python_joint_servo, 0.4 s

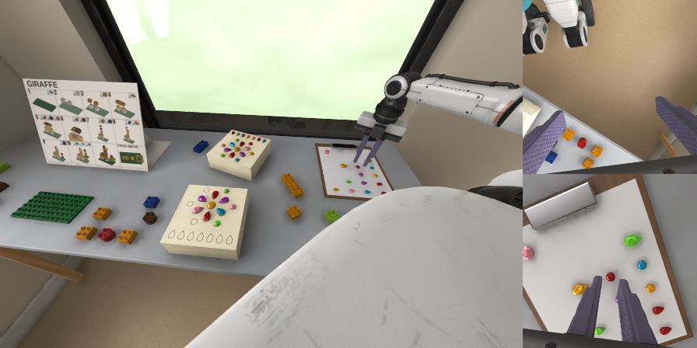R joints 77 102 -84 90 93 -84 -119, 295 -632 43, 0 0 -100, -96 -28 0, 23. L joints 132 61 -94 111 -58 113 -125, 344 290 298, 0 0 -100, 0 100 0, 128. Torso joints 237. Base. Head -37 46. Camera 134 -49 468, 55 -42 -72, -61 -80 0
right.servo_j([1.345, 1.779, -1.461, 1.564, 1.619, -1.459, -2.075])
right.gripper.move(0.023)
left.servo_j([2.297, 1.071, -1.635, 1.931, -1.015, 1.968, -2.178])
left.gripper.move(0.128)
torso.move(0.237)
base.move(0.000, 0.000, 0.000)
head.move(-0.650, 0.801)

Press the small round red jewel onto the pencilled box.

right.servo_j([1.312, 1.767, -1.509, 1.555, 1.625, -1.379, -2.075])
head.move(-0.649, 0.801)
